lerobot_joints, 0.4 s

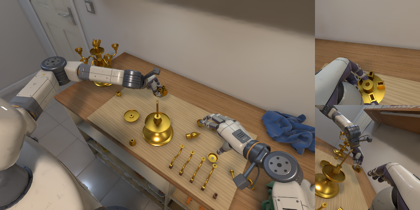R joints 57 79 -49 109 138 -49 -55, 498 -246 1089, 22 49 -84, 34 77 54, 96, tips 15 -12 123, 21 106 124, 4 106 125, -13 107 122, -28 104 102. L joints 89 35 -91 101 44 -73 119, 657 87 1001, 29 -41 -86, -82 -57 0, 27, tips 15 -19 124, 15 -78 125, 6 -45 63, -10 -43 56, -22 -42 51. Torso joints 676. Base. Camera 131 -288 1603, 54 40 -74, 59 -81 -1
{"right_j1.pos": 56.9, "right_j2.pos": 79.1, "right_j3.pos": -48.9, "right_j4.pos": 108.8, "right_j5.pos": 138.4, "right_j6.pos": -48.7, "right_j7.pos": -54.9, "right_grip.pos": 100, "right_thumb_x.pos": 14.9, "right_thumb_y.pos": -12.1, "right_thumb_z.pos": 123.1, "right_index_x.pos": 21.1, "right_index_y.pos": 105.7, "right_index_z.pos": 124.2, "right_middle_x.pos": 4.0, "right_middle_y.pos": 106.3, "right_middle_z.pos": 125.3, "right_ring_x.pos": -12.5, "right_ring_y.pos": 106.7, "right_ring_z.pos": 121.6, "right_little_x.pos": -28.1, "right_little_y.pos": 104.4, "right_little_z.pos": 102.2, "left_j1.pos": 89.1, "left_j2.pos": 34.9, "left_j3.pos": -91.2, "left_j4.pos": 101.1, "left_j5.pos": 44.4, "left_j6.pos": -72.6, "left_j7.pos": 118.9, "left_grip.pos": 29, "left_thumb_x.pos": 14.6, "left_thumb_y.pos": -18.9, "left_thumb_z.pos": 124.0, "left_index_x.pos": 14.5, "left_index_y.pos": -77.8, "left_index_z.pos": 125.1, "left_middle_x.pos": 6.5, "left_middle_y.pos": -44.8, "left_middle_z.pos": 62.8, "left_ring_x.pos": -9.9, "left_ring_y.pos": -43.0, "left_ring_z.pos": 55.7, "left_little_x.pos": -21.9, "left_little_y.pos": -42.1, "left_little_z.pos": 50.6, "t1.pos": 675.6, "forward.pos": 0.0, "left.pos": 0.0, "turn_left.pos": 0.0}

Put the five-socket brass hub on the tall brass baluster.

{"right_j1.pos": 57.1, "right_j2.pos": 79.1, "right_j3.pos": -48.8, "right_j4.pos": 108.9, "right_j5.pos": 138.3, "right_j6.pos": -48.9, "right_j7.pos": -54.7, "right_grip.pos": 100, "right_thumb_x.pos": 14.9, "right_thumb_y.pos": -12.0, "right_thumb_z.pos": 123.1, "right_index_x.pos": 21.1, "right_index_y.pos": 105.6, "right_index_z.pos": 124.2, "right_middle_x.pos": 3.9, "right_middle_y.pos": 106.3, "right_middle_z.pos": 125.3, "right_ring_x.pos": -12.6, "right_ring_y.pos": 106.7, "right_ring_z.pos": 121.6, "right_little_x.pos": -28.1, "right_little_y.pos": 104.3, "right_little_z.pos": 102.2, "left_j1.pos": 95.8, "left_j2.pos": 33.3, "left_j3.pos": -86.0, "left_j4.pos": 110.5, "left_j5.pos": 51.8, "left_j6.pos": -84.0, "left_j7.pos": 120.9, "left_grip.pos": 13, "left_thumb_x.pos": 15.9, "left_thumb_y.pos": -36.3, "left_thumb_z.pos": 120.4, "left_index_x.pos": 16.4, "left_index_y.pos": -61.3, "left_index_z.pos": 122.4, "left_middle_x.pos": 6.5, "left_middle_y.pos": -44.8, "left_middle_z.pos": 62.7, "left_ring_x.pos": -10.2, "left_ring_y.pos": -42.4, "left_ring_z.pos": 55.8, "left_little_x.pos": -21.4, "left_little_y.pos": -41.6, "left_little_z.pos": 51.0, "t1.pos": 674.3, "forward.pos": 0.0, "left.pos": 0.1, "turn_left.pos": 0.0}
